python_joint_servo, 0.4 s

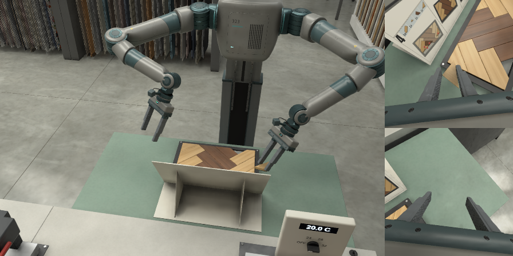R joints 80 57 -101 121 -131 88 114, 580 -385 988, 34 -34 -88, -70 -71 0, 90. L joints 90 40 -124 105 -116 27 26, 637 131 931, 31 -43 -85, -82 -58 -1, 37. Torso joints 838. Base. Camera 1749 6 1953, -78 -13 -61, -17 99 0
right.servo_j([1.403, 0.993, -1.757, 2.104, -2.286, 1.533, 1.993])
right.gripper.move(0.090)
left.servo_j([1.576, 0.693, -2.158, 1.833, -2.022, 0.477, 0.449])
left.gripper.move(0.037)
torso.move(0.838)
base.move(0.000, 0.000, 0.000)

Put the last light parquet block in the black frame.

right.servo_j([1.397, 0.992, -1.774, 2.094, -2.304, 1.516, 1.999])
left.servo_j([1.580, 0.612, -2.184, 1.965, -1.940, 0.455, 0.170])
left.gripper.move(0.031)
base.move(0.000, 0.000, -0.001)
